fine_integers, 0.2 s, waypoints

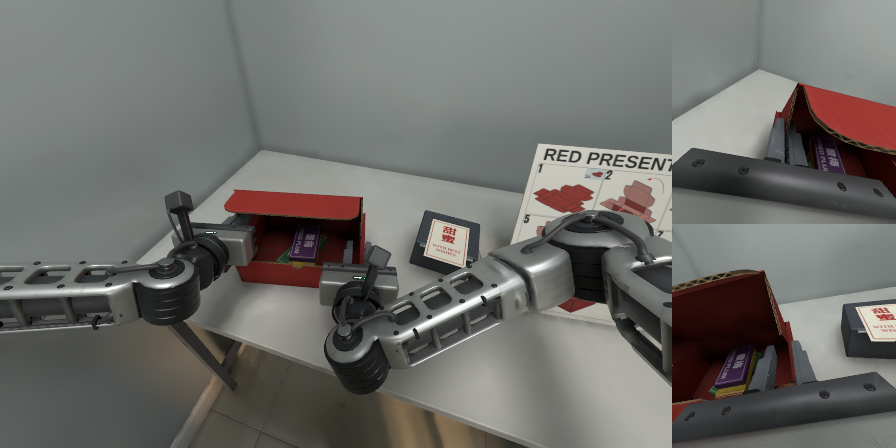R 439 -22 105, 97 -4 -24, -4 -100 0, 22. L 483 200 133, 95 -4 -30, -4 -100 0, 2. Base. Head 3 43. Camera 122 4 466, 73 4 -69, 5 -100 0
43865,-2213,10525,24535,-495,19222,2244,48324,20015,13267,25103,-511,18398,236,0,0,0,490,7578

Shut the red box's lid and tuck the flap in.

44730,-6609,11189,25501,3033,17277,2644,48374,20037,13334,25027,-463,18536,0,9,15,5,484,7577
